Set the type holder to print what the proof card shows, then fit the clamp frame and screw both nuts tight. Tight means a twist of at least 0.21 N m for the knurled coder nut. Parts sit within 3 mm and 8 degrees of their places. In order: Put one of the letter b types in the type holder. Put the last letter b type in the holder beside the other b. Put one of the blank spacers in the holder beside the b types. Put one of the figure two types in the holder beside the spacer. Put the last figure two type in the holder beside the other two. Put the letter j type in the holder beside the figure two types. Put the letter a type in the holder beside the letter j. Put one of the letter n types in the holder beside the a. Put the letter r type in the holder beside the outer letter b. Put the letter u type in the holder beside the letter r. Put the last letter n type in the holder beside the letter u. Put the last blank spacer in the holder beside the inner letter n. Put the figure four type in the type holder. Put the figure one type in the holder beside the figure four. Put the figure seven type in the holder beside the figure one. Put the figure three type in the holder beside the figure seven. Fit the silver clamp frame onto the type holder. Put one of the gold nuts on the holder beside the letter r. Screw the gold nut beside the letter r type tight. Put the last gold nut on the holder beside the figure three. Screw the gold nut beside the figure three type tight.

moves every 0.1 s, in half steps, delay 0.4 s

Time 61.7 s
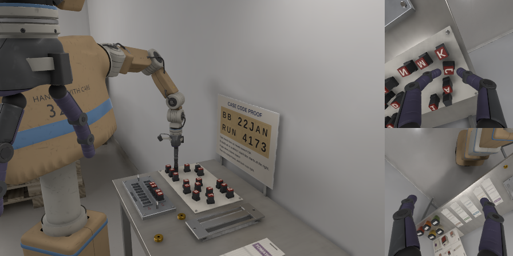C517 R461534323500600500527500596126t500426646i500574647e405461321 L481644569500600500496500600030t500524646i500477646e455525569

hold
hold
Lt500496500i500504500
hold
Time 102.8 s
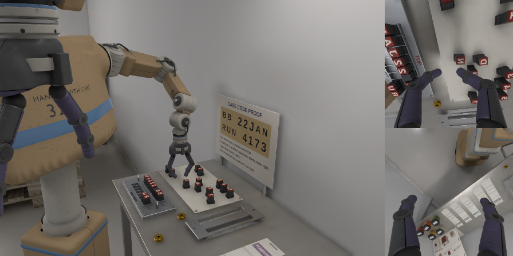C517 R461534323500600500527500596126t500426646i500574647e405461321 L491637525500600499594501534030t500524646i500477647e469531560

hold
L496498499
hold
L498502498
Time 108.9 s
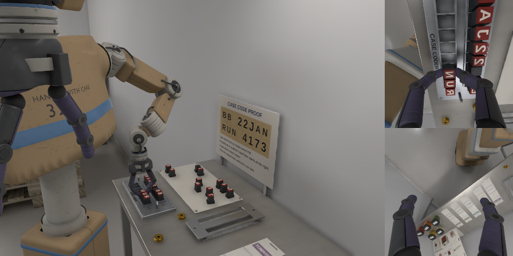C517 R461535323500600500527500596126t500426646i500574647e405461321 L452644500502600501589497545016t500518645i500485646e475551546

Li500496500
Lt500501500
Lt500501500
L498482500i500498500
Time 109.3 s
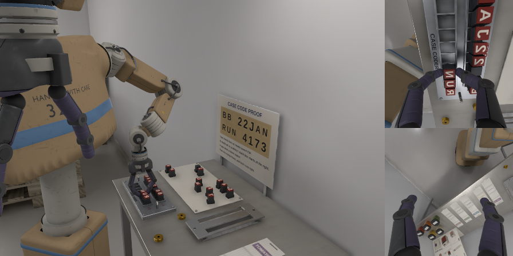C517 R461535323500600500527500596126t500426646i500574647e405461321 L452644500502600501589498545024t500522646i500481646e475551546

L498456500
L514450520
L543468553
L562486576500500502500
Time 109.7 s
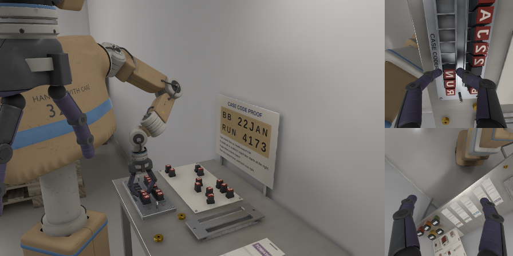C517 R461535323500600500527500596126t500426646i500574647e405461321 L452643500502600501589498545028t500523646i500478646e476550546

L568494587
L570496586
L571496584
L571496584
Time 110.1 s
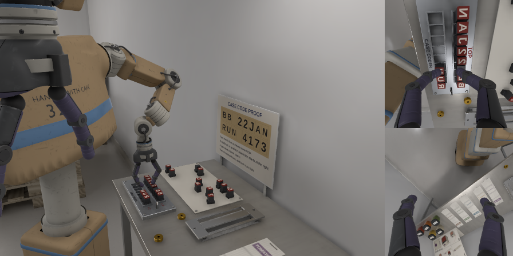C517 R461535323500600500527500596126t500426646i500574647e405461321 L460636510502600501589498545029t500523646i500477646e471539557

L570496584500502500500
L568498585
L570498586500500500500
L568496585500500500500
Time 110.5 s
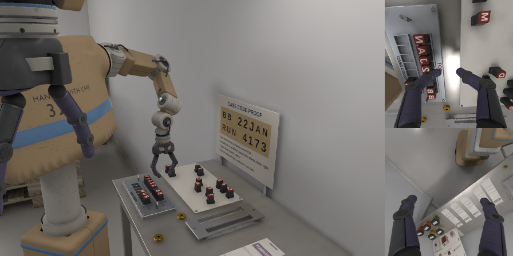C517 R461534323500600500527500596126t500426646i500574647e405461321 L474636527501600501590499545029t500523646i500477646e462530565

L567496581
L564498579
L559498570
L551502561
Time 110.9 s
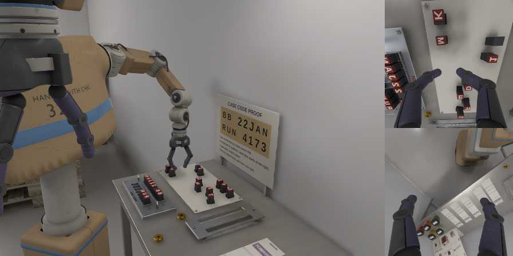C517 R461534323500600500527500596126t500426646i500574647e405461321 L489636545500600500590500544029t500523646i500477646e458525567

L539510545e536518477
L524516530502500500500e532514475
L509516513e519514484
L501512504
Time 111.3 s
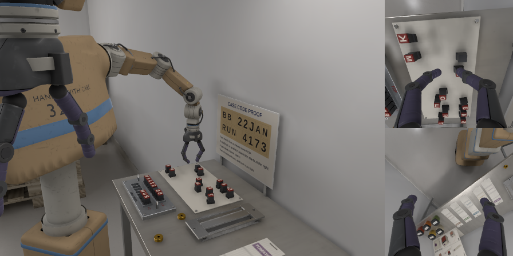C517 R461534323500600500527500596126t500426646i500574647e405461321 L503636562500600499590500544029t500523646i500477646e462527565

hold
L496498499
hold
hold
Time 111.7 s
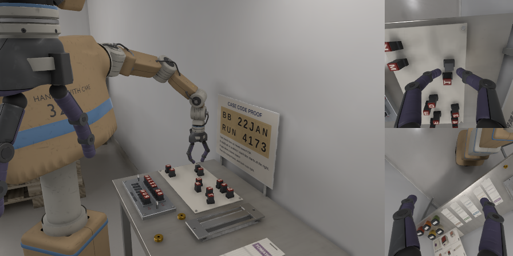C517 R461535323500600500527500596126t500426646i500574647e405461321 L508640568500600500590500544029t500523646i500477646e468531561

L498506498
L498516498
L498520498
L498518500
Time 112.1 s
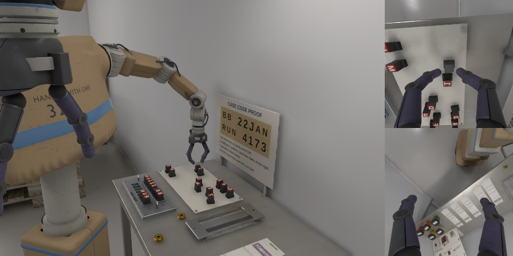C517 R461534323500600500527500596126t500426646i500574647e405461321 L507640568500600500590500544029t500523646i500477646e468531561

L498514498
L498508498
hold
hold
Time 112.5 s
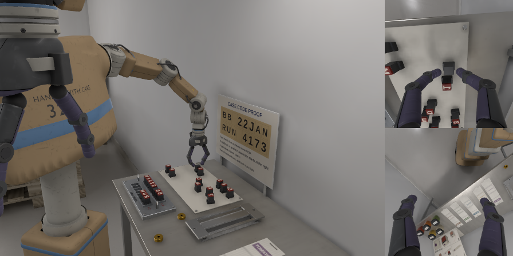C517 R461534323500600500527500596126t500426646i500574647e405461321 L507644568500600500590500543029t500523646i500477646e469533559

hold
Lt500496500i500504500
hold
Lt500496500i500504500
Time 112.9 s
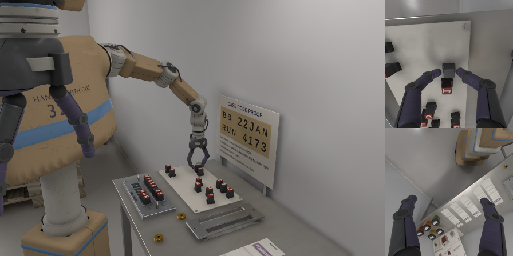C517 R461534323500600500527500596126t500426646i500574647e405461321 L507647568500600500590500544029t500523646i500477646e470535558

Lt500496500i500504500
Lt500496500i500504500
Lt500501500i500501500
Lt500496498i500507497
Lt500491496i500514494
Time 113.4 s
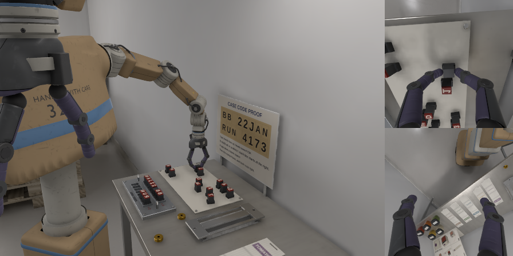C517 R461534323500600500527500596126t500426646i500574647e405461321 L508647568500600500590500544019t500518646i500482647e470535558

Lt500487495i500518493
hold
L496488499
L496470499
L493450493i500517493
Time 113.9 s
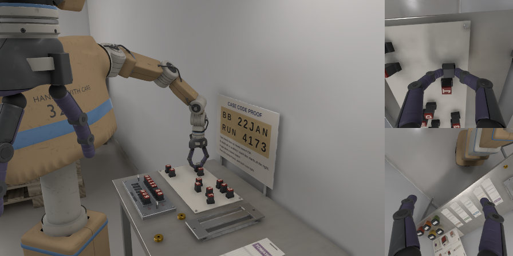C517 R461534323500600500527500596126t500426646i500574647e405461321 L508647568500600500590500544017t500517645i500483646e470535558

L483432485
L464440464
L441464440
L428486424498500500500
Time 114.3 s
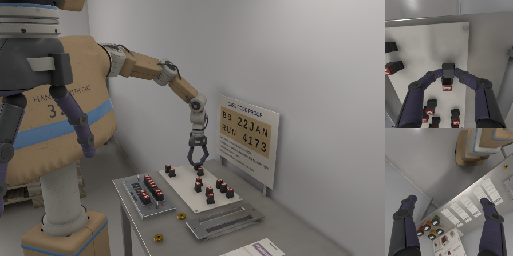C517 R461534323500600500527500596126t500426646i500574647e405461321 L507641568500600500590500544016t500517645i500483646e468532561

L423494421
L421498420
L423498421498498500500
L423498421
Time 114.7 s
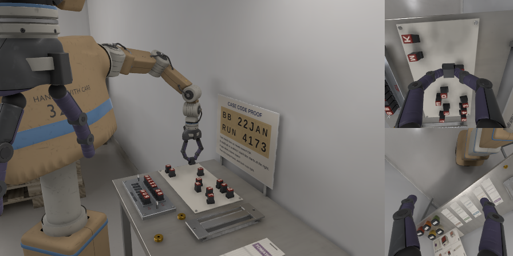C517 R461534323500600500527500596126t500426646i500574647e405461321 L499633559501600501590499544016t500517645i500483646e461525566

L423498421
L423498421
L423498421
L423498421500498502500
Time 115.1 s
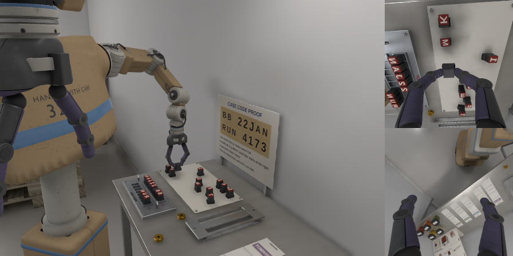C517 R461534323500600500527500596126t500426646i500574647e405461321 L480633539501600500590499544016t500517645i500483646e456524569

L423498421e550546464
L428500424e558552452
L436502435498500500500e552556445
L449514449
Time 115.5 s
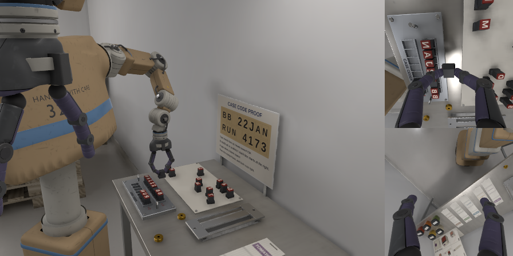C517 R461534323500600500527500596126t500426646i500574647e405461321 L464633522500600500589499545016t500517645i500483646e460530566

L470528471
L484534489
L493526497
L498514500
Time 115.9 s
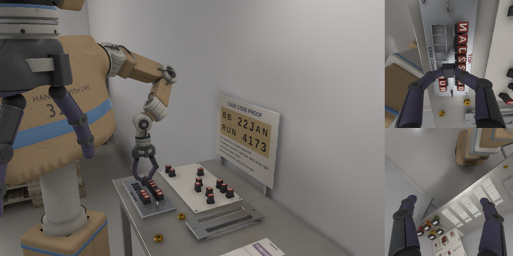C517 R461535323500600500527500596126t500426646i500574647e405461321 L452635507500600500589500545016t500517645i500483646e471541555

hold
hold
hold
hold
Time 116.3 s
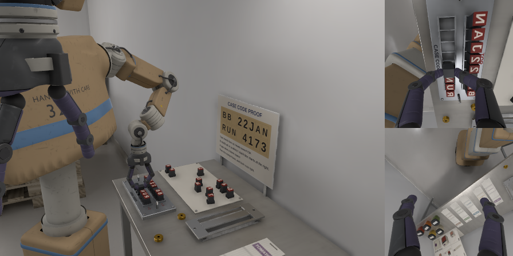C517 R461534323500600500527500596126t500426646i500574647e405461321 L450641506500600500589500545016t500517645i500483646e471546553

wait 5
L498498500502500500500
L498500500
L498504498502500500500
L496506501
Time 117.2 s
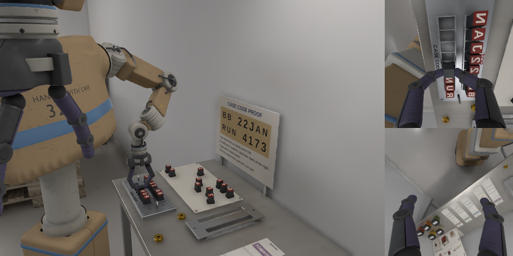C517 R461535323500600500527500596126t500426646i500574647e405461321 L450641506500600500589500545016t500517645i500483646e470546554

L496506501
L498506500
L500508500
L498508500
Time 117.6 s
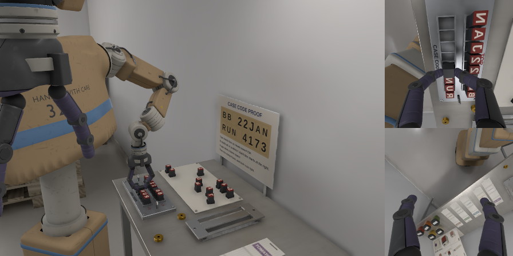C517 R461535323500600500527500596126t500426646i500574647e405461321 L450642505500600501589500545016t500517645i500483646e471547552

L498504500
L498500500
hold
hold
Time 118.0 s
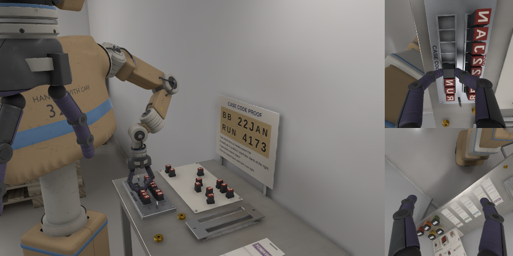C517 R461535323500600500527500596126t500426646i500574647e405461321 L450644506500600501589499545016t500517645i500483646e471548552

hold
Lt500491497i500513496
Lt500497499i500504499
Lt500501500i500499500
Lt500503500i500497500
Lt500504500i500497500
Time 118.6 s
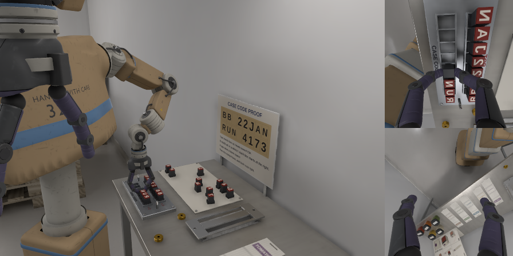C517 R461535323500600500527500596126t500426646i500574647e405461321 L450644506500600501589499545016t500517645i500483646e471548552

hold
Lt500502500i500498500
Lt500502500i500498500
L498494500
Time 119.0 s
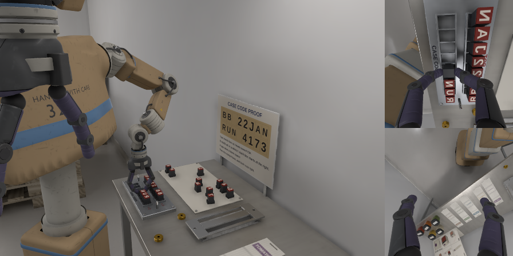C517 R461535323500600500527500596126t500426646i500574647e405461321 L450644506500600501589499545022t500519646i500481646e471548552

L498472500
L504450501i500499500
L542458506
L582476512
L601490517
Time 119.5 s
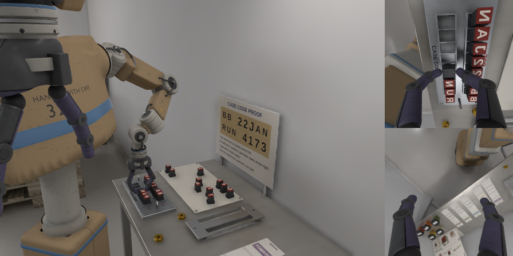C517 R461535323500600500527500596126t500426646i500574647e405461321 L450643506500600501589500545028t500523646i500478646e471547552

L608494520
L605496518
L609496517500498500500e519476492
L607498514
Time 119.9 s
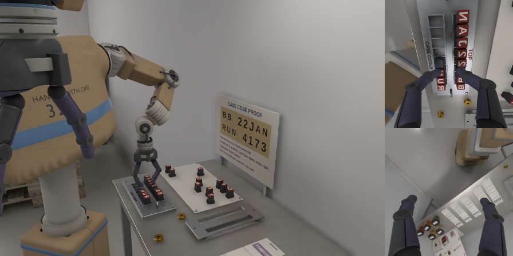C517 R461535323500600500527500596126t500426646i500574647e405461321 L462636507500600501589499545029t500523646i500477646e473539555

L607498514
L605496516
L607496516500500498500
L605496516
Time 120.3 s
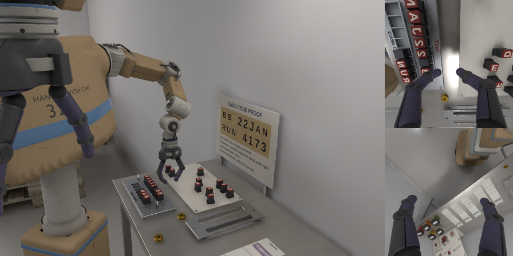C517 R461534323500600500527500596126t500426646i500574647e405461321 L486636512499600500589500546029t500523646i500477646e476534554

L603496516
L594498514
L584500512
L567508511
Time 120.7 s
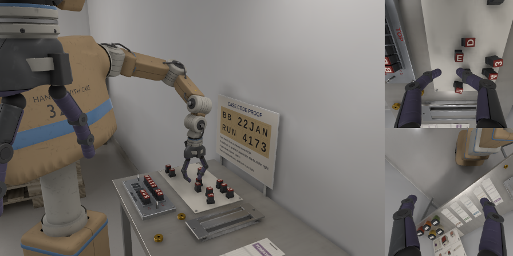C517 R461534323500600500527500596126t500426646i500574647e405461321 L509636515499600500589501546029t500523646i500477646e483534547

L548514507
L525518505
L507516503
L498508500
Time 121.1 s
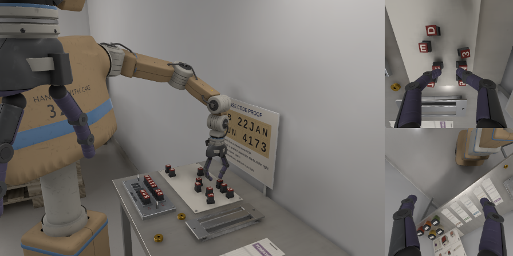C517 R461534323500600500527500596126t500426646i500574647e405461321 L529636519499600500589501546029t500523646i500477646e490535536

hold
hold
hold
L498506500
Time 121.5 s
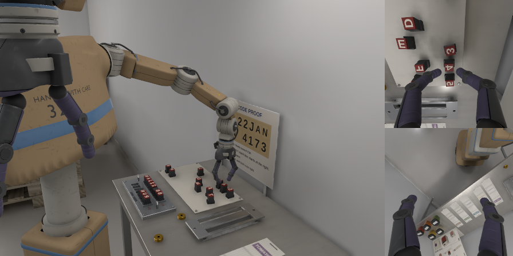C517 R461534323500600500527500596126t500426646i500574647e405461321 L534640519499600500589501546029t500523646i500477646e492538531

L498516500500502500500
L496520501
L496520501
L496516499500500498500
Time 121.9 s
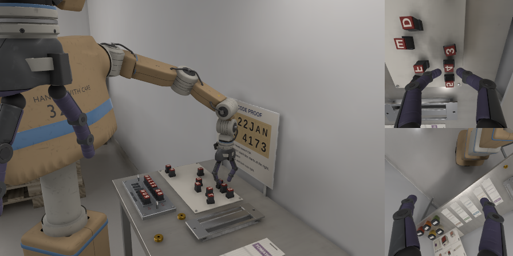C517 R461534323500600500527500596126t500426646i500574647e405461321 L535641520500600500589500546029t500523646i500477646e492538531

L496508499
L496502501
hold
hold
